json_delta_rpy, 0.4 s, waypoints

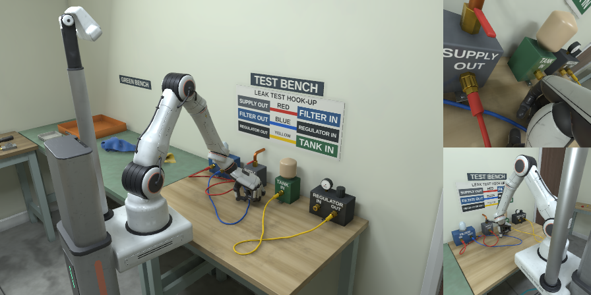R 596 55 -3, 1 1 -100, 71 -70 0, 10, tips 25 44 155, 25 90 156, 9 62 105, -14 57 94, -30 55 84. Base. Camera -395 -1084 874, 55 75 -37, 80 -60 -3

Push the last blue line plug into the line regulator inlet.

{"arm": {"position": {"x": -0.8, "y": 0.5, "z": -2.1}, "rotation": {"roll": -0.3, "pitch": 0.4, "yaw": 0.2}, "grip": 0.02, "thumb": {"thumb_x": -0.5, "thumb_y": 3.9, "thumb_z": -0.2}, "index": {"index_x": 0.2, "index_y": -6.5, "index_z": 0.8}, "middle": {"middle_x": -0.1, "middle_y": 0.2, "middle_z": 0.4}, "ring": {"ring_x": -0.1, "ring_y": 0.0, "ring_z": -0.1}, "little": {"little_x": 0.1, "little_y": 0.2, "little_z": -0.6}}, "base": {"forward": 0.3, "left": 0.1, "turn_left": 0.0}}
